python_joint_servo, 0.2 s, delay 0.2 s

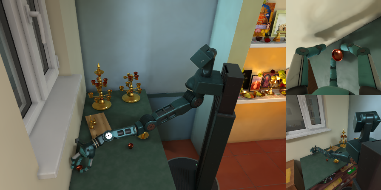R joints -35 65 27 46 -17 133, 693 490 40, 43 48 -77, -52 -57 -64, 47, tips 0 -32 152, 28 16 152, -28 16 152. Torso joints 440. Base. Camera 184 1200 1019, 17 -84 -51, -98 -21 3
arm.servo_j([-0.618, 1.128, 0.472, 0.803, -0.299, 2.324])
arm.gripper.move(0.047)
arm.move_thumb(0.000, -0.032, 0.152)
arm.move_index(0.028, 0.016, 0.152)
arm.move_middle(-0.028, 0.016, 0.152)
torso.move(0.440)
base.move(0.000, 0.000, 0.000)

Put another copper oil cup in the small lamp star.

arm.servo_j([-0.618, 1.130, 0.467, 0.809, -0.297, 2.318])
arm.gripper.move(0.036)
arm.move_thumb(0.000, -0.025, 0.152)
arm.move_index(0.023, 0.013, 0.152)
arm.move_middle(-0.022, 0.013, 0.152)
